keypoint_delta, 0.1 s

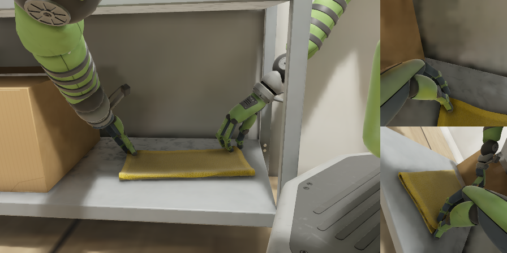R 118 334 835, -18 94 30, -90 -3 -43, 19, tips 15 22 147, 23 57 144, 6 57 144. L -177 336 831, 43 87 23, 50 -2 -87, 17, tips 15 -25 147, 23 -57 144, 6 -56 144. Camera 498, -1 31 95, 100 3 0

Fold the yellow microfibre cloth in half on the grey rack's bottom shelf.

R496500498493500496507500503t500504500i500494500m500495500 L502500496496501508506500491t499495500i500506500m500506500
